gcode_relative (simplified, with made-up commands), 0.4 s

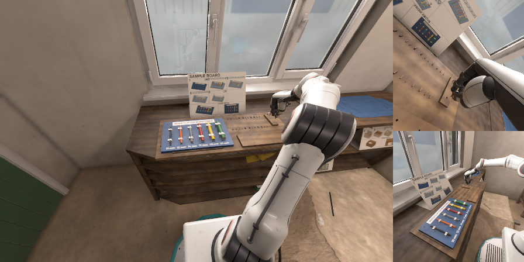R 652 -447 99, 5 -22 -97, 100 1 5, 0, tips 21 57 176, 34 73 178, 9 73 178, -14 58 84, -30 58 76. Base. Head -7 42. Camera 24 144 578, 74 -9 -67, -12 -99 0

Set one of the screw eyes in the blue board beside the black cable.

G91 G1 X6.9 Y86.6 Z14.5 A-0.2 B-1.3 C0.4 S0.0
M100 (ring) -0.8 0.9 -3.0
M100 (little) -0.6 1.2 -3.3
